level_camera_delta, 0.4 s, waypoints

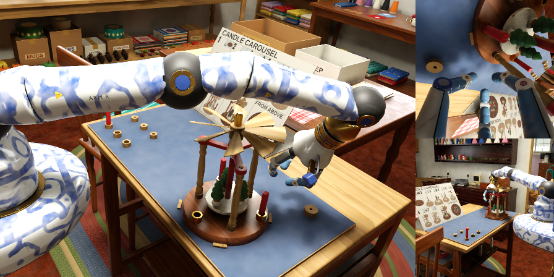R 217 491 675, -34 87 35, -63 -48 61, 30, tips 0 -23 146, 20 12 146, -20 11 147. Base. Camera 606, 4 52 85, 100 -9 0

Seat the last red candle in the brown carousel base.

R470494641501503500499t500500500i500500500m500500499 B500500500
